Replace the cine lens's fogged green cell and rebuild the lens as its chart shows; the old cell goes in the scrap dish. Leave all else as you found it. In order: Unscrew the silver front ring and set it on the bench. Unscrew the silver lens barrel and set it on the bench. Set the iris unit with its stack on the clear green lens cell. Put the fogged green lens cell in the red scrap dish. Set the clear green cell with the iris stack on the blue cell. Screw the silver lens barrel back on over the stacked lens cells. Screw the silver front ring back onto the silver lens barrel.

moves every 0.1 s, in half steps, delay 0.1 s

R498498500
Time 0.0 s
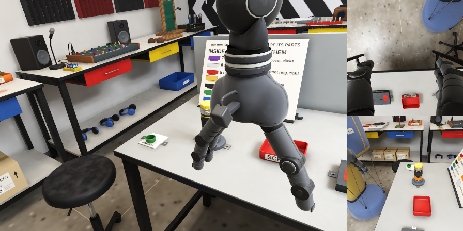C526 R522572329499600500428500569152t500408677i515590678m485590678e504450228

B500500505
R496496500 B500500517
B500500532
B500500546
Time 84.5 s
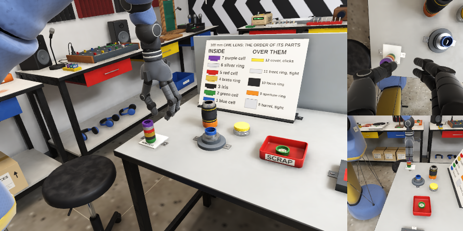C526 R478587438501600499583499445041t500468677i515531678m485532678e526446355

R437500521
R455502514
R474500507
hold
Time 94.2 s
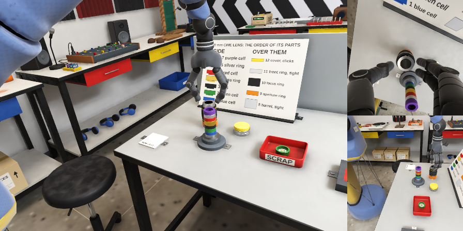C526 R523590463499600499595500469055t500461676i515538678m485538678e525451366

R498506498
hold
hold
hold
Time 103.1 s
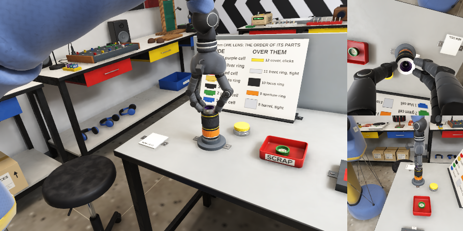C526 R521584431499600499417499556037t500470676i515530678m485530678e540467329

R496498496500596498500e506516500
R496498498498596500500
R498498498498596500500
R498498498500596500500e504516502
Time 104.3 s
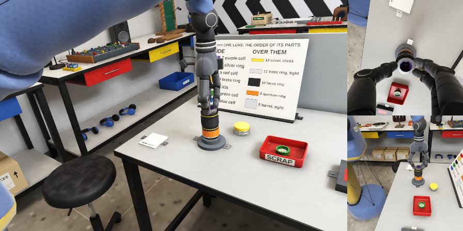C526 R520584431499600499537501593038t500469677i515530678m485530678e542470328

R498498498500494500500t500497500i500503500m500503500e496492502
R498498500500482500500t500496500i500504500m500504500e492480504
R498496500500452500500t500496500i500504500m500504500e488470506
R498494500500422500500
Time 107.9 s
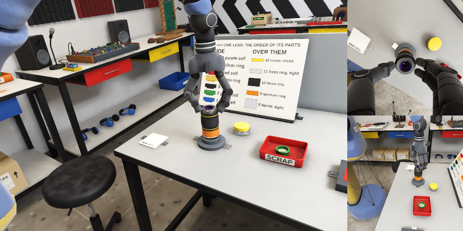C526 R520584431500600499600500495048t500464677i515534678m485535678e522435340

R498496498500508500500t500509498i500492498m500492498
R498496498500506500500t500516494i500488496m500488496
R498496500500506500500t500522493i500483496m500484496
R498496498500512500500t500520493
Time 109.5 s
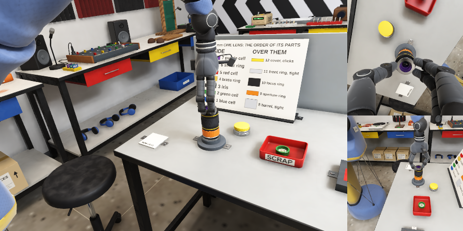C526 R520584431499600499462499407037t500470676i515529678m485529677e531448334

R500496496500594500500e516528493
R498494496500596498500
R498496498500596498500
R498496496500594500500e514526495
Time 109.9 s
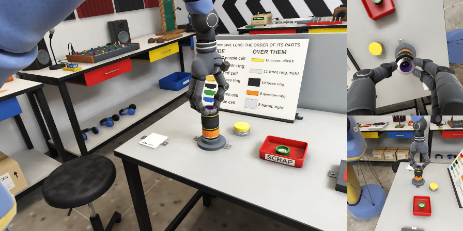C526 R520584431500600499410499456037t500470676i515529678m485529677e534453332

R498496496500594500500
R498496496500594500500
R498494496498594500500e510524498
R498494498498594500500
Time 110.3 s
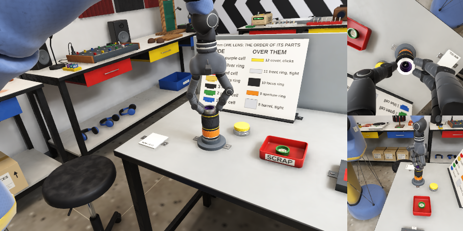C526 R521584431499600500403499525037t500470676i515529678m485530678e536457331

R498496498500596498500
R496496498500596498500
R496496498500594500500
R498496498500594500500e510522498
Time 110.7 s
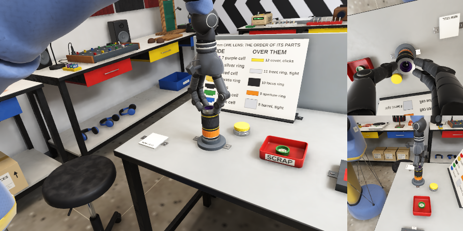C526 R520584430499600500444500583037t500470676i515530678m485530678e537460330

R498494498498594500500
R496494498498594500500
R496496500500594500500e506516500
R498496498500566500500
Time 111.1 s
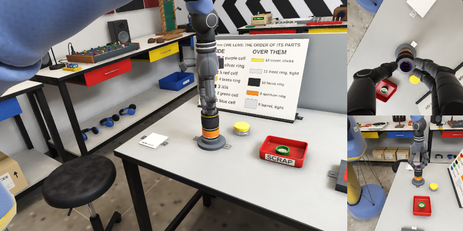C526 R520584430499600500513501599037t500470676i515530678m485530678e539463329

R498494498498528500500
hold
hold
R498496500500502500500t500513496i500489497m500490497
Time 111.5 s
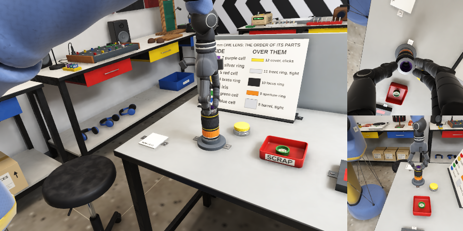C526 R520584430499600499534501594037t500470676i515530678m485530678e539464329

R496496500500506500500t500503499i500497499m500497499e498494502
Rt500499500i500501500m500501500e496490504
Rt500498500i500503500m500502500
R498496498500494500500t500497500i500504500m500503500
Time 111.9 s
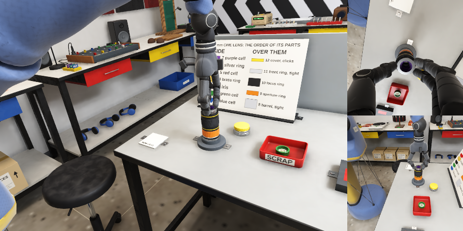C526 R520584431499600499536501593041t500468676i515531678m485531678e539463329

R498496498500482500500t500497500m500503500
R498496498500452500500
R498496500500422498500t500498500i500501500
R498496500500408498500i500501500m500501500e496492504
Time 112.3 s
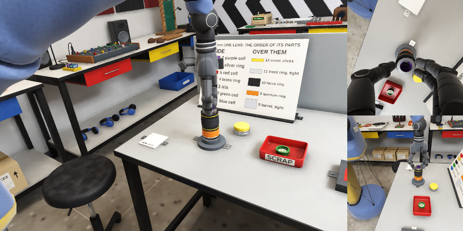C526 R520584430499600499511501599047t500465676i515534678m485534678e538462330

R498496498500404500500t500499500
R500498498500404500500t500499500
R500496500500404500500
R498496500500406500500
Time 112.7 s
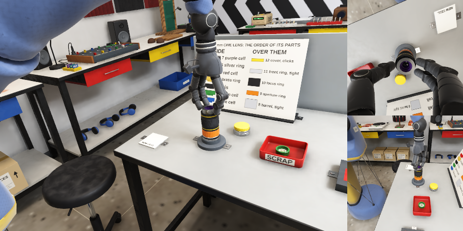C526 R520584431500600499442500581049t500464676i515535678m485535678e537459330

R498496500500406500500e498494502
R498498500500404500500
R498498500500404500500
R498496500502406500500
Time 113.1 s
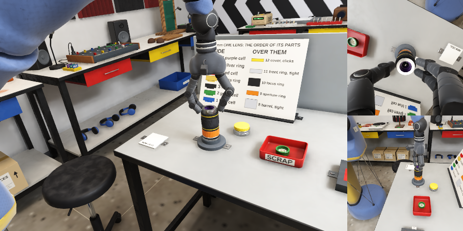C526 R520585431499600499402500522049t500463676i515535678m485535678e535455332

R498496500502406500500
R498496500500404500500
R496496500500404500500
R496496500500406500500e494490506
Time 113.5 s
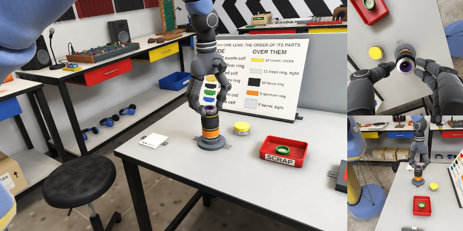C526 R521584431499600499412499452049t500463676i515535678m485535678e532450333

R498496498502406500500
R498496500502404500500
R496496500500404500500
R494498500500406500500
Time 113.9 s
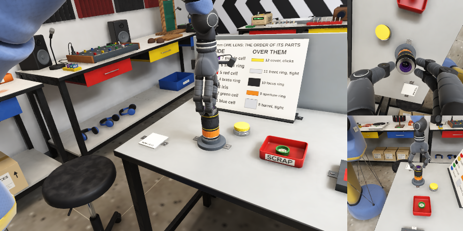C526 R520584431499600499467499406049t500463676i515535678m485535678e530446334

R496498498500406500500
R496496496502404500500
R496496498502404500500
R496496498500406500500e488486510
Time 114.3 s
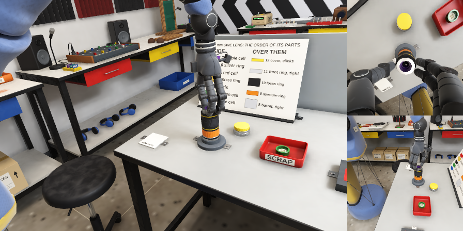C526 R520584431499600499538500407049t500463676i515535678m485535678e526441337

R496496498500406500500
R498498498500408500500
R498496498500436500500
R498496498
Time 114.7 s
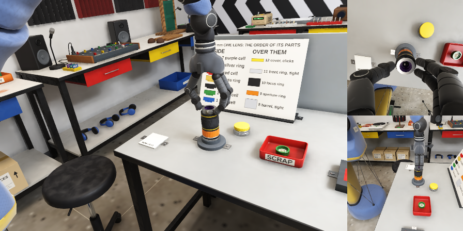C526 R520584431500600499588500452049t500463676i515535678m485535678e522436340

R496496500502496500500
hold
Rt500502500i500498500m500498500
R498496498500504500500t500510500i500489500m500490500
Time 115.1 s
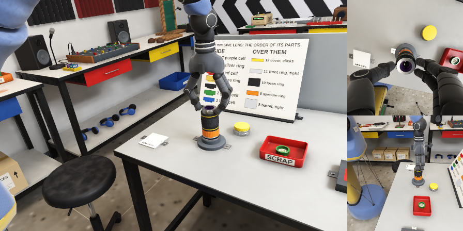C526 R520584431500600499590500457049t500463676i515535678m485535678e522435340

R498496498500508500500t500511500i500488500m500489500
R498496500500508500500t500503500i500497500m500498500
R498498500500506500500t500509497i500494498m500494498
R498498500500506500500t500517493i500487495m500488495
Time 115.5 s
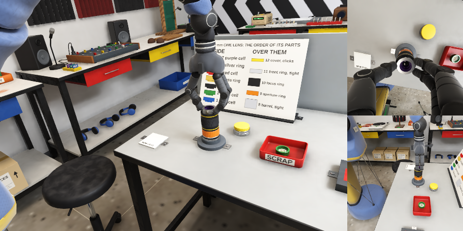C526 R520584431499600499588500453039t500468677i515530679m485530678e522435339

R498498500500508500500t500520492i500485494m500485495
R498496500500538500500t500521493i500483495m500484496
R498496500500576500500
R500496498500594500500i500482495m500483495
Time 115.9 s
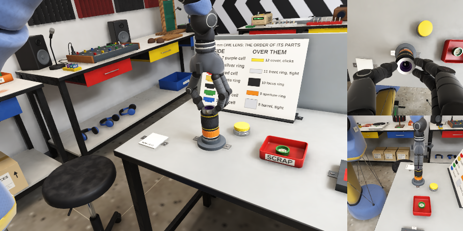C526 R520584431499600499576500435037t500470676i515530678m485530678e523436339

R500496498500598500500
R500496498500600498500
R500496498500600498500e524534491
R500496498500598500500
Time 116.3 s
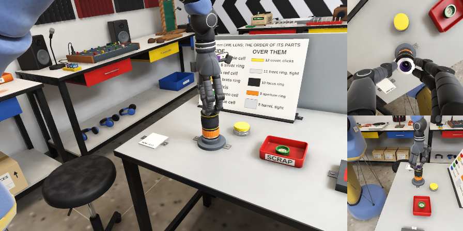C526 R520584431500600499511499401037t500470676i515529678m485529678e526441337

R500496498500596500500
R500496498500594500500
R500496498500594500500
R500496496500594500500
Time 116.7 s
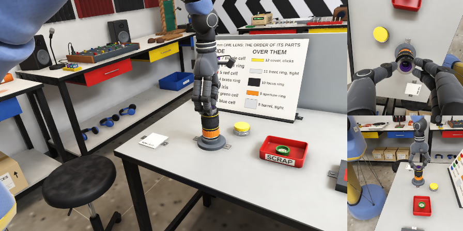C526 R520584431499600499442499418037t500470676i515529678m485529678e530447334

R500496496498594498500
R498496496498594498500e516526495
R498496496500594500500
R500496496500594500500
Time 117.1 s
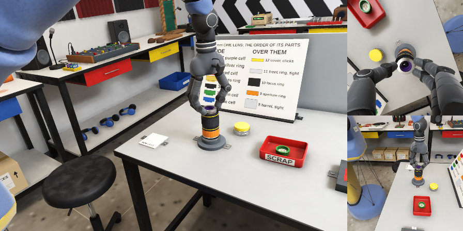C526 R520584431499600499403499477037t500470676i515529678m485529678e533451333

R498496496498594500500
R498496496498594498500
R498496496500594498500
R498496496500594500500e512526494
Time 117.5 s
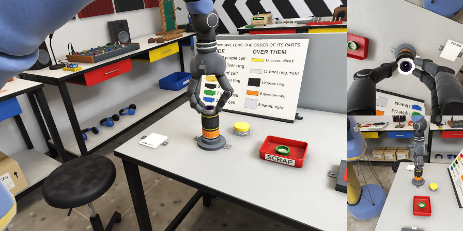C526 R521584431499600499411500546037t500470676i515530678m485529678e535455331

R498496496500594500500
R496496496498594500500
R496496498498594500500e510522502
R496496498498594498500
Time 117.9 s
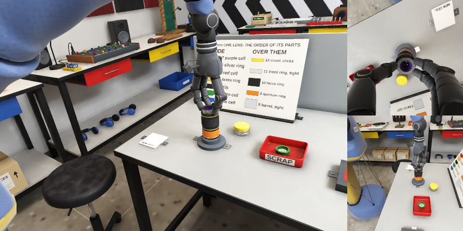C526 R520585431499600500463500593037t500470676i515530678m485529678e537459330

R496496498498594498500
R496496498500590500500
R498496498500558500500
R498496498498522500500
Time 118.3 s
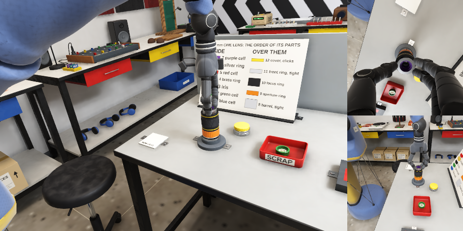C526 R520585430499600500529500596037t500470676i515530678m485529678e538462329

hold
hold
R498496498500504500500t500516495i500485496m500486496
R498496498500506500500t500506499i500494499m500495499
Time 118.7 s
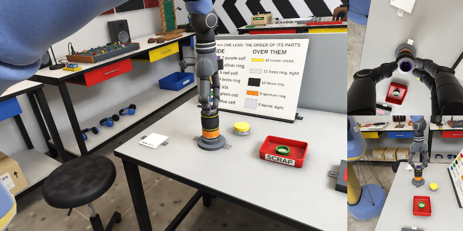C526 R520585430500600500534501594037t500470676i515530678m485529678e538463329

R498496498498504500500t500499500i500501500m500501500
Rt500498500i500502500m500502500
R498496498500494500500t500497500i500503500m500503500
R498496498500482500500t500496500i500504500m500504500
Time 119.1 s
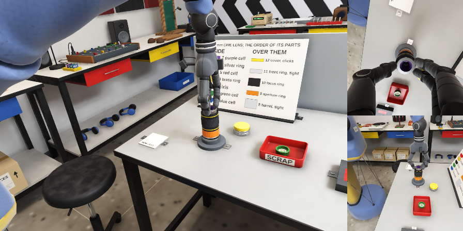C526 R520584430499600499536501593041t500468676i515532679m485531678e538462330

R498498500500452500500i500504500e486470509
R498498500500420500500
R498494500500406500500
R498496498500404500500t500499500
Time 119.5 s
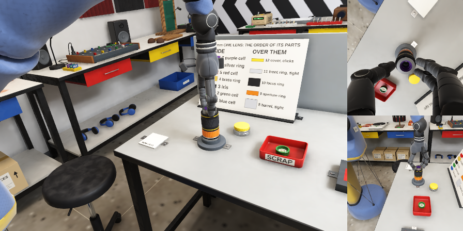C526 R520584430499600499492501600049t500464676i515536679m485535678e536457331

R500496498502404500500i500500499
R500496500502404500500
R498498500500404500500
R498496500500404500500
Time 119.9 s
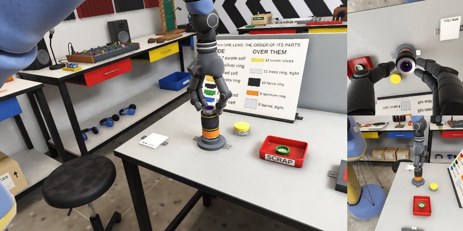C526 R521584430499600499427500569049t500463676i515536678m485535678e534453332

R498496500500404500500
R498496500502404500500e492488506
R496498500502404500500
R496496500500404500500e496494506
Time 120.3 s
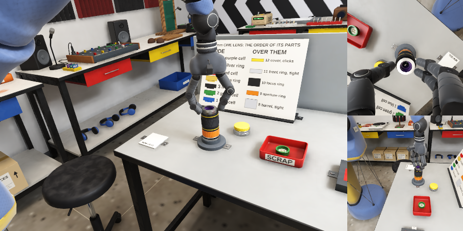C526 R521585431499600499400499502049t500463676i515536678m485535678e531448334

R496496500500408500500e500500504
R498498500502410500500
R498498500502408500500
R496496500500406500500
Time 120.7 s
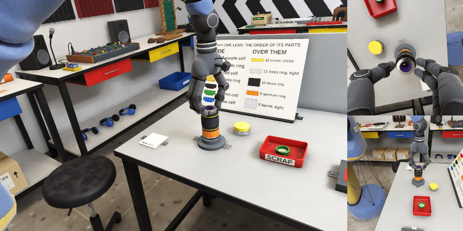C526 R521585431499600499422499437049t500463676i515536678m485535678e529446335

R496496500500406498500e491484512
R496496500502404500500
R496496498502404500500
R496496496500404500500
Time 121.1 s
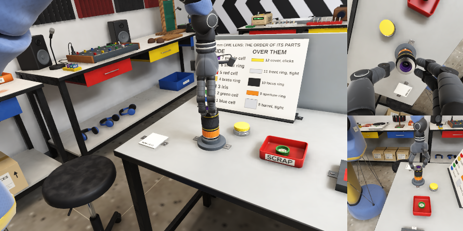C526 R520585431499600499484499401049t500463676i515536678m485535678e526441337

R494496498500404500500
R496498498500404500500
R498496498500404500500
R498496498502404500500
